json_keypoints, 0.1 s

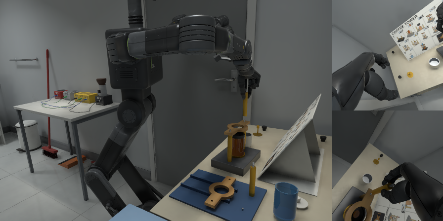R 465 -5 283, 2 0 -100, 42 91 1, 10, tips 16 34 124, 24 57 126, 6 60 125, -10 42 56, -22 42 51. L 450 289 417, 0 0 -100, -95 30 0, 70, tips 15 -4 124, 24 -89 126, 6 -90 126, -10 -40 66, -22 -39 59. Base. Camera 370 -1037 503, -23 94 -27, 97 23 -5
{"right": {"points": [462.7, -5.2, 402.9, 458.7, -18.5, 282.8, 471.2, 8.3, 283.1], "thumb": [15.7, 33.9, 124.4], "index": [23.7, 57.3, 125.7], "middle": [6.2, 59.6, 125.2], "ring": [-10.0, 42.0, 56.3], "little": [-21.8, 41.7, 50.9]}, "left": {"points": [449.6, 289.8, 536.8, 406.8, 302.8, 416.6, 492.9, 276.0, 416.9], "thumb": [14.8, -4.1, 124.4], "index": [23.8, -88.9, 125.9], "middle": [6.2, -89.7, 125.7], "ring": [-10.2, -40.0, 66.0], "little": [-21.5, -39.1, 59.4]}, "base": [0.0, 0.0, 0.000]}

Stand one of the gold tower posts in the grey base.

{"right": {"points": [462.9, -6.8, 400.3, 461.3, -15.3, 280.2, 469.8, 2.8, 280.4], "thumb": [16.9, 47.7, 120.1], "index": [22.7, 50.7, 123.0], "middle": [5.8, 53.0, 122.8], "ring": [-10.5, 41.5, 57.0], "little": [-21.3, 41.2, 51.2]}, "left": {"points": [449.4, 288.8, 537.1, 406.5, 302.0, 416.9, 492.9, 275.0, 417.2], "thumb": [14.9, -4.2, 124.4], "index": [23.8, -89.1, 125.9], "middle": [6.1, -89.9, 125.7], "ring": [-10.2, -40.0, 65.4], "little": [-21.3, -39.1, 59.5]}, "base": [-0.1, 0.1, 0.000]}
